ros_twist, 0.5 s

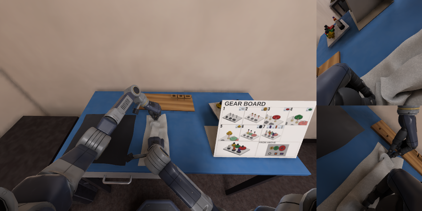R 380 29 861, 2 0 -100, 100 8 2, 0, tips 16 38 125, 17 53 126, 6 44 68, -10 40 59, -21 40 54. L 593 21 861, 0 -3 -100, 2 100 -3, 0, tips 14 -45 125, 16 -54 126, 6 -44 68, -10 -40 60, -21 -40 55. Base. Head 0 46. Camera 114 0 1477, 70 0 -72, 0 -100 0

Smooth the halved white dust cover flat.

right_twist: {linear: {x: -0.001, y: 0.010, z: 0.036}, angular: {x: 0.00, y: 0.00, z: 0.00}}
right_gripper: {position: 0.000}
right_thumb: {thumb_x: 0.000, thumb_y: 0.000, thumb_z: 0.000}
right_index: {index_x: 0.000, index_y: 0.000, index_z: 0.000}
right_middle: {middle_x: 0.000, middle_y: 0.002, middle_z: -0.007}
right_ring: {ring_x: 0.000, ring_y: 0.002, ring_z: -0.002}
right_little: {little_x: -0.001, little_y: 0.002, little_z: -0.005}
left_twist: {linear: {x: 0.001, y: 0.011, z: 0.035}, angular: {x: 0.00, y: 0.00, z: 0.00}}
left_gripper: {position: 0.000}
left_thumb: {thumb_x: 0.000, thumb_y: 0.000, thumb_z: 0.000}
left_index: {index_x: 0.000, index_y: 0.000, index_z: 0.000}
left_middle: {middle_x: 0.000, middle_y: -0.001, middle_z: -0.007}
left_ring: {ring_x: 0.000, ring_y: -0.002, ring_z: -0.004}
left_little: {little_x: -0.001, little_y: -0.002, little_z: -0.005}
cmd_vel: {linear: {x: 0.000, y: 0.000}, angular: {z: 0.000}}
head: {pan: 0.00, tilt: 0.00}
